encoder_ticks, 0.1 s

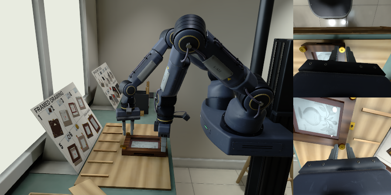R joints -27 68 -14 75 -8 45 103, 537 -8 53, 0 0 -100, 97 25 0, 26. L joints 5 49 18 121 -71 36 -112, 367 124 54, 0 0 -100, 10 99 0, 26. Torso joints 540. Base. Camera 422 1007 549, 3 -95 -30, -100 -3 2
1736,2824,1888,2904,1954,2558,3221,26,2109,2608,2254,3429,1245,2455,777,26,540,0,0,2048

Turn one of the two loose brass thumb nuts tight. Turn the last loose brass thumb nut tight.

1781,2814,1965,2904,1852,2569,2986,26,2068,2599,2205,3428,1281,2422,1058,26,540,0,0,2048
